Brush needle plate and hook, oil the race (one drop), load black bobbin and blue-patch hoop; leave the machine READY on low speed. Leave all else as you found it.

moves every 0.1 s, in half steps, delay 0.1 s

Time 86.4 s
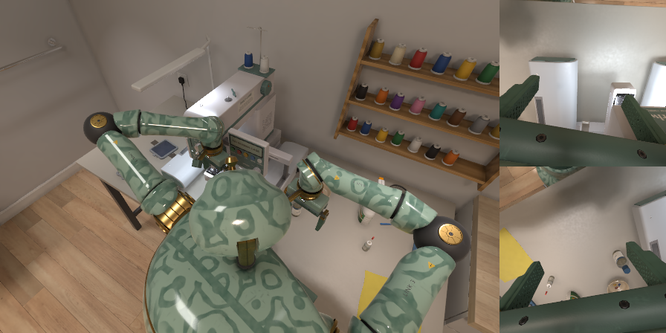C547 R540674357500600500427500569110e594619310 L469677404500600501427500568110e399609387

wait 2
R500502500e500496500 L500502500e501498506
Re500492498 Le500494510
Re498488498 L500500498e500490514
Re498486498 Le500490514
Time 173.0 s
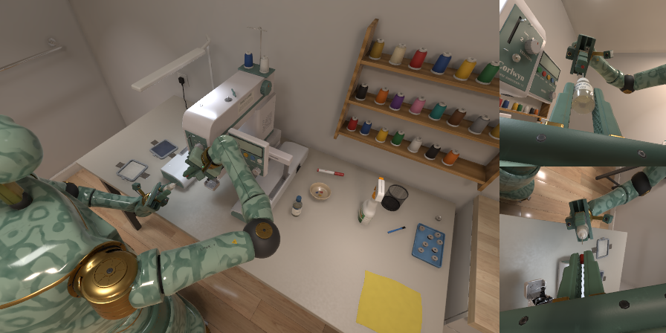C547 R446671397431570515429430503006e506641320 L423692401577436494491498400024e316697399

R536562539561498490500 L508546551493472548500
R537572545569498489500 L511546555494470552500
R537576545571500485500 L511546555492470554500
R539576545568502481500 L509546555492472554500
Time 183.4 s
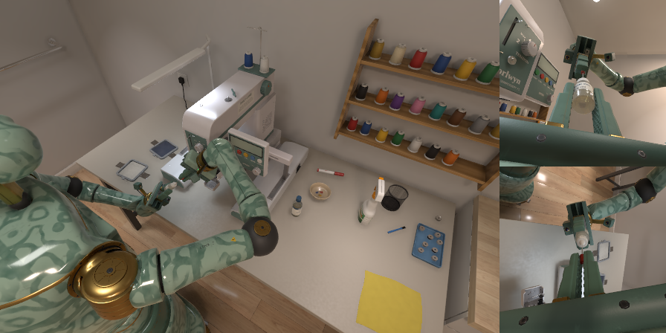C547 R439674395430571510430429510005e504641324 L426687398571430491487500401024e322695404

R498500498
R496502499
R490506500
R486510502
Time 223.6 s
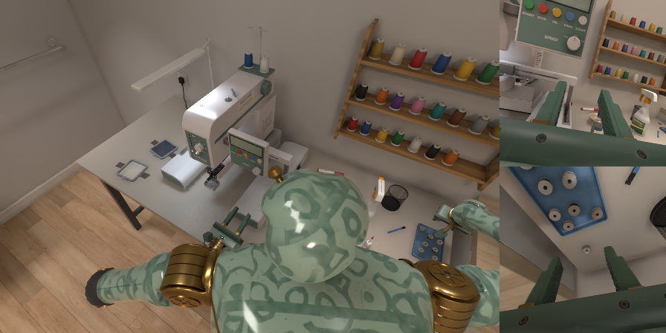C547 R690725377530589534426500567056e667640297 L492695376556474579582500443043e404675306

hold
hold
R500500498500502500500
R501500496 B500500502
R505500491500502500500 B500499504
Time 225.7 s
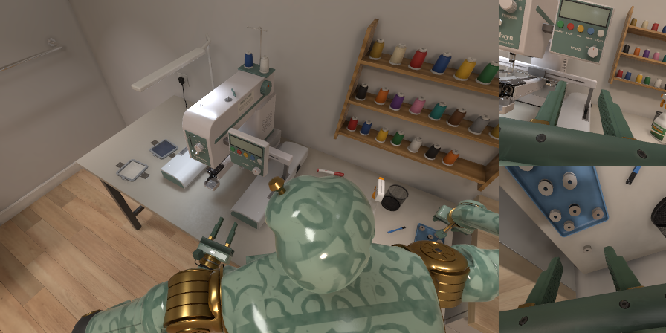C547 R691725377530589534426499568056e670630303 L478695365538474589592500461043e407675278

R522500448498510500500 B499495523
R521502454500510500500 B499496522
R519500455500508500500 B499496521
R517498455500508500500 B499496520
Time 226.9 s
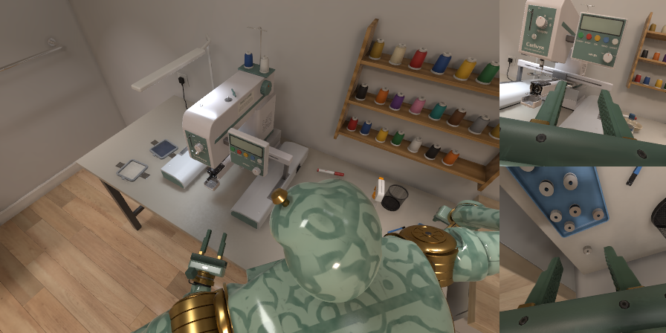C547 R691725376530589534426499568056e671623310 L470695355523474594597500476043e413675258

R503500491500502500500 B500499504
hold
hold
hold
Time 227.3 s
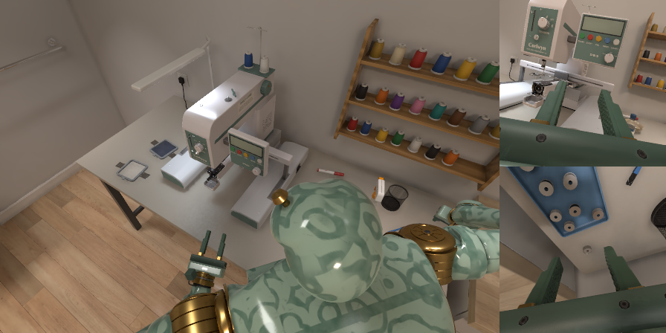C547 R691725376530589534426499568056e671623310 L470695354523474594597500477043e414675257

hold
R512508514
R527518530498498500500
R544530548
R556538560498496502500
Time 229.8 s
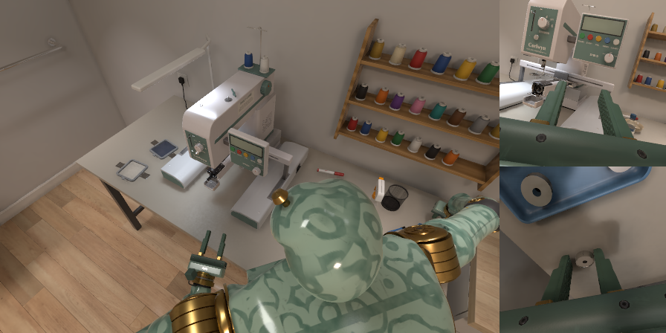C547 R711751398523593528422500563022e660652344 L470695354523474594597500477043e414675257

hold
R500498500
R500488500
R500480500
R500484500
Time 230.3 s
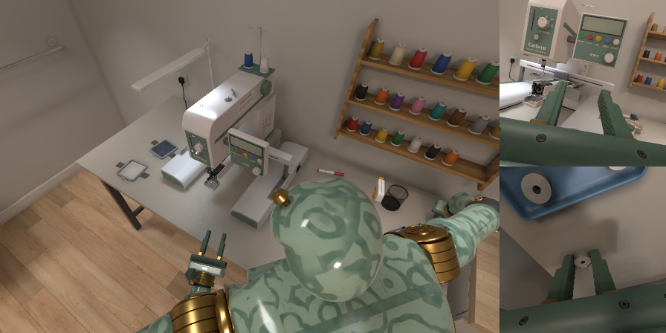C547 R711749398523593528422500563022e661650343 L470695354523474594597500477043e414675257

hold
hold
hold
R497476494
R491448491
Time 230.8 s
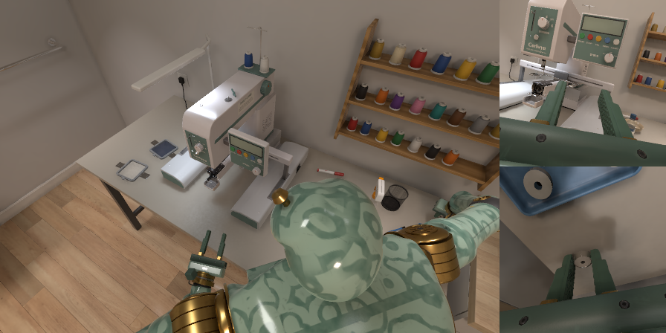C547 R710748398523593528422500563022e662647342 L470695355523474594597500477043e414675257

R477422485501496504500
R461404482499490508500
R443398483500482512500
R429400485500478514500e519444416
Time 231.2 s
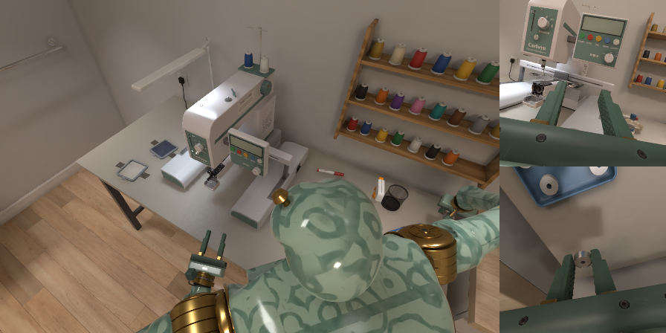C547 R704730395519594529419498559022e669631327 L470695354523474594597500477043e414675257

R421400486498476516500e512458421
R419402484498474516500
R415406485498474516500
R409412486499474518500
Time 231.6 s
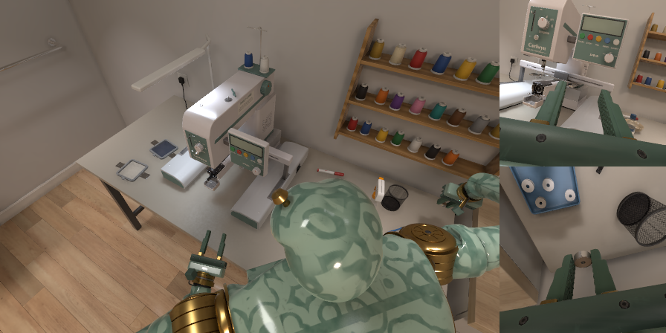C547 R684706391501595531410487542022e670622311 L470695354523474594597500477043e414675257

R399420487499474518500
R391432489499472518500
R383448490499472518500
R377460493499474518500e499498496
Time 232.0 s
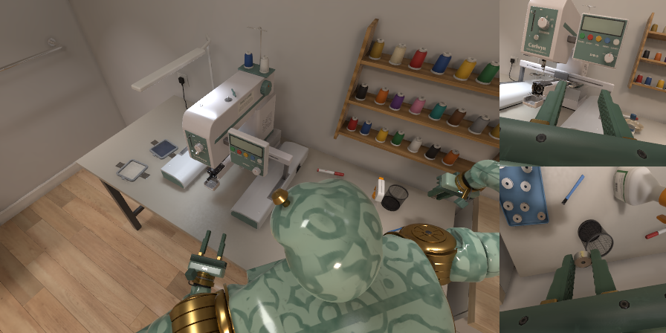C547 R661691389483594529406476524022e670617304 L470695354523474594597500477043e414675257

R374474495499474518500e501506508
R372486496499474518500e503510518
R370492496498476516500e503512530
R370492498498476516500e502516540
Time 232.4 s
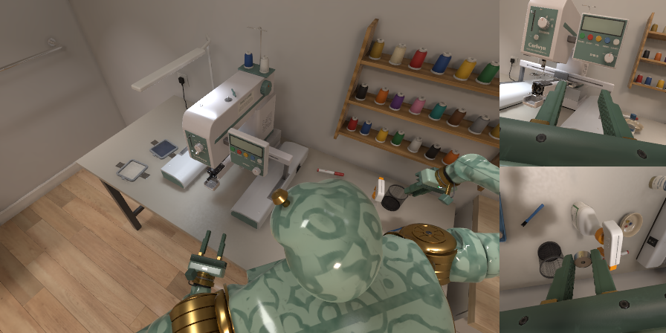C547 R633688388467592524407465507022e670619308 L470695354523474594597500477043e414675257

R370494496498476516500e501520548
R370494494498476516500e500524555
R371496492500476516500e497524559
R373496489500478516500e492530566
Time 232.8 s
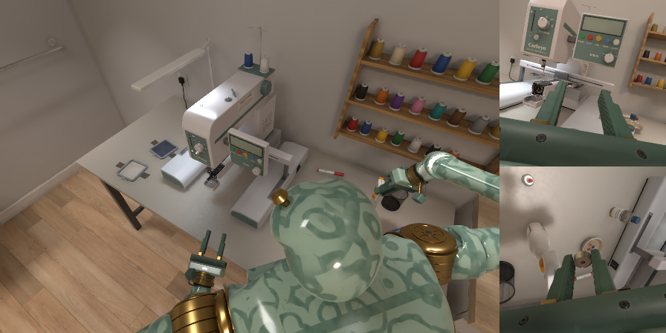C547 R609686387455588517410456493022e670623320 L470695354523474594597500477043e414675257

R372496485498478516500
R372494483498478516500
R376496481500480514500
R375498477500480514500 L502500500502502500500
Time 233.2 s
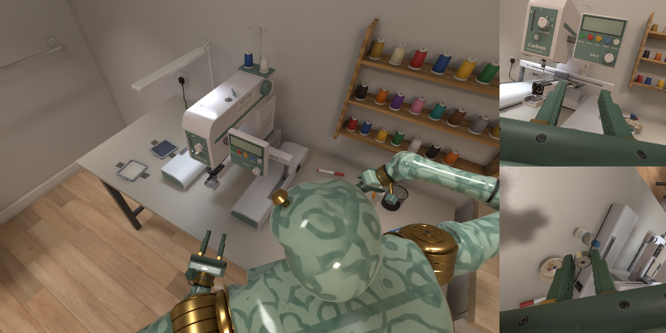C547 R581686384444582508418447479022e666632337 L470695354523474594597500477043e414675257

R375498475500480514500e455546588 L517498505506508497500
R376500473500480514500e445544587 L536496511513516492496
R378500470500480512500 L557494515522528486500
R380500468498482512500 L574496521528536484497
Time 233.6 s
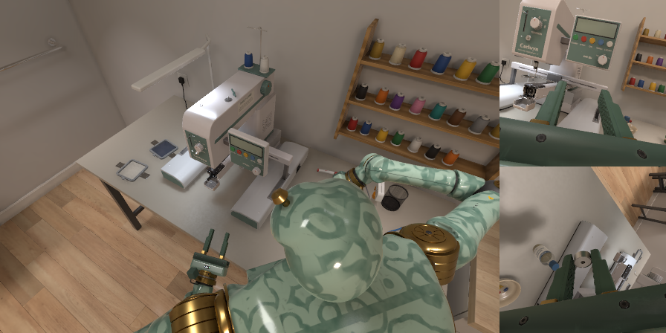C547 R553686379436577499428439467022e654643356 L476694356529466589595498468039e417680262

R380500468498482514500 L580496522530540483500
R380500468500482514500 L582494522532540483497
R384500467500482512500 L580494520532540483500
R390500469500484512500 L575496517528538484500
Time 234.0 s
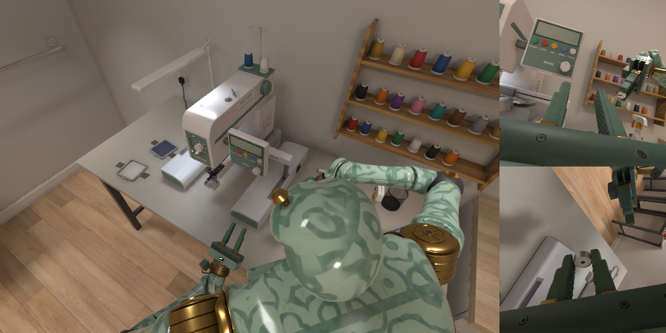C547 R524686371429570488441432457022e634653372 L495693362548439563578497438033e428692279

R415500477499488508500 L558496511520530487500
R445500484499492506500 L539496506515522492500
R472500492501496504500 L521498503
R491500497500498502500 L506500501502502500500
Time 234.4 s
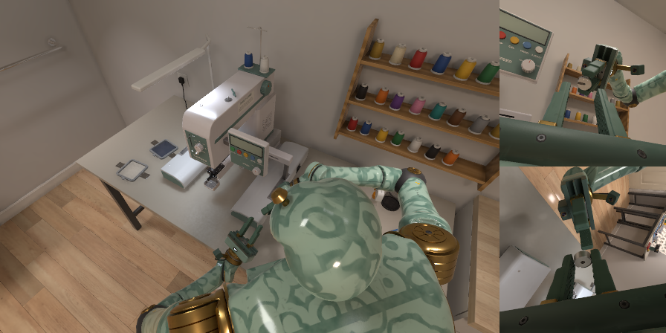C547 R510686368427566483447430453022e622657377 L505693364553429547567500425033e436696290

hold
hold
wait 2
R502500500
L498500500
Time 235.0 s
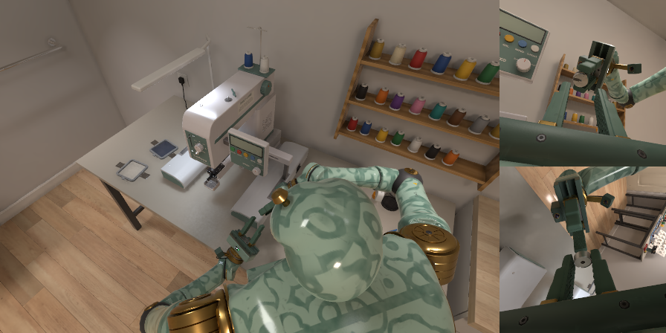C547 R510686368427566483447429453022e622657376 L505693364553429547567500425033e436696290

hold
hold
hold
L505488505500500500497
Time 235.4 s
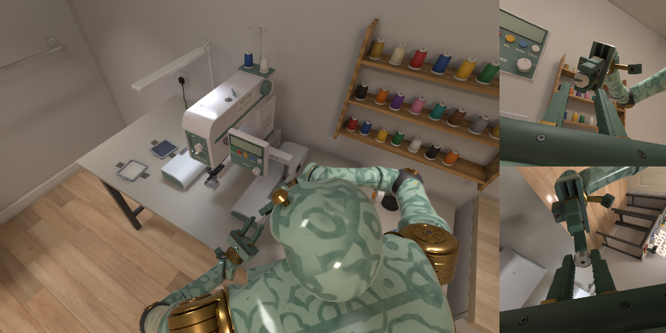C547 R510687368427566483447429453022e622657376 L505693364553429547567500425033e436696290

L510478511
L512478512
L512480510
L509484509500498500500
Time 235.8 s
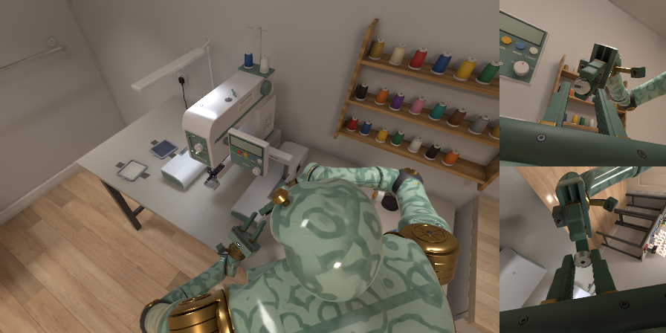C547 R510687368427566483447429453022e622657376 L507689367553429547567500425030e436696292

L509488507
L507492503
hold
hold
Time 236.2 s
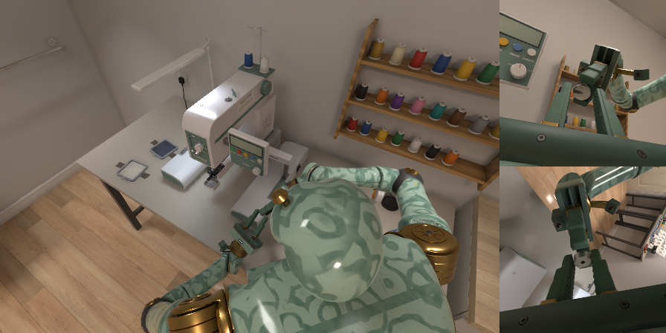C547 R510687368427566483447429453022e622657376 L508687368552429548567500426030e436696293

L500500498500500500482
hold
hold
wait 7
R500498500500500500510
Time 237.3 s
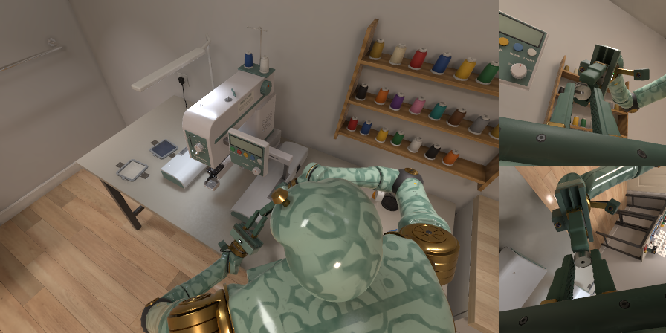C547 R510687368427566482447429453022e622657376 L508687368552429548567500426022e436696292

hold
hold
hold
R507490505
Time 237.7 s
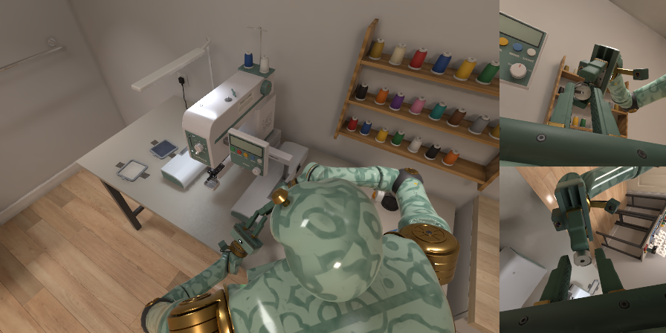C547 R510686368427566482447429453032e622657377 L508687368552429548567500426022e436696292

R521474515
R544468525498506498500
R574470533495514495500 L502498500
R598482533493522493503
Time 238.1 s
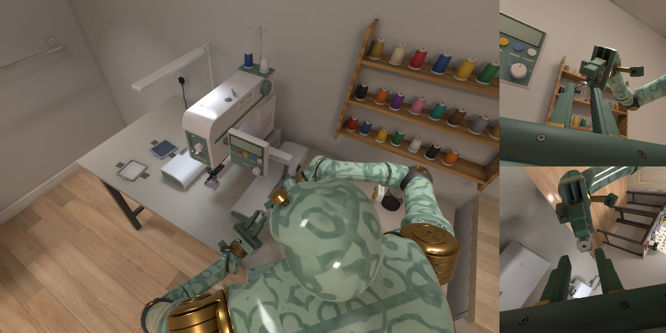C547 R523680374427567487442430459032e631651374 L508687368552429548567500426022e436696293

R614498529488530490500
R619510526486534488500 L495508495498498500500
R621512526486534488500 L484524488494492503500
R621514524486534488500 L480538489487482506500
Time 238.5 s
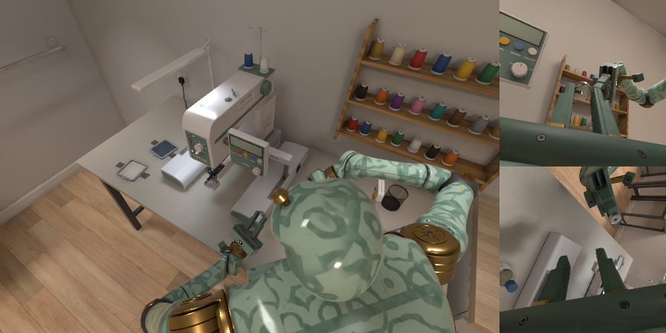C547 R546681379430572496430431479035e652643358 L507690367552431550569499428022e436696290

R621514524486534488500 L479546495478472512500
R623512521486534488503 L480550499472464514500
R622512517486536488500 L478550499470462515500
R624512515486536488500 L477550497470462515500
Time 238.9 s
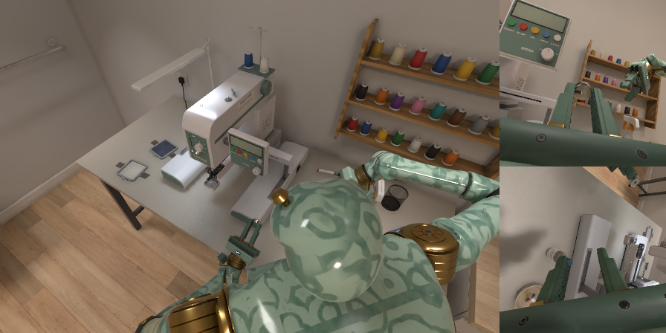C547 R576684384438578508423437510038e665633338 L501702366540451577587495451022e435697278

R625512513486534488500 L477550497470462517500
R627512509484536488500e517464425 L478554499470462517500
R626512505484536488500e511470429 L478558499470464515500
R626512503486536486500e506470436 L482568503468470513500
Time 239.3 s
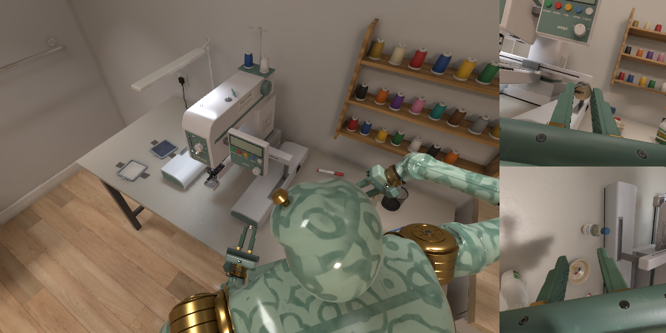C547 R604686386448584514424446537038e670624320 L497715365521475594597498478022e440700265

R625512499486536486500e502472445 L489578510465478511500
R627510497486536488500 L494586515467486509500
R627510495486536488500 L499584518469494507500
R624512493484536486500 L501576518466500505500
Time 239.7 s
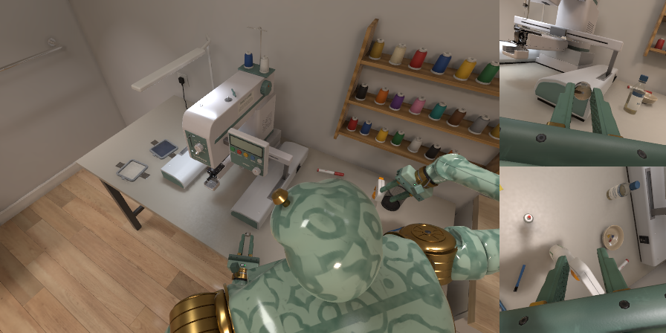C547 R632688384460590518434458562038e670617309 L496733369514500599599500486022e447703262

R624512493486536486500 L502568516464500506500
R622520491486538488500e498490486 L502558512464500506500
R618534490484538488500e500498498 L501544506464500506500
R610550489484540486500e500500512 L501532504464500506500
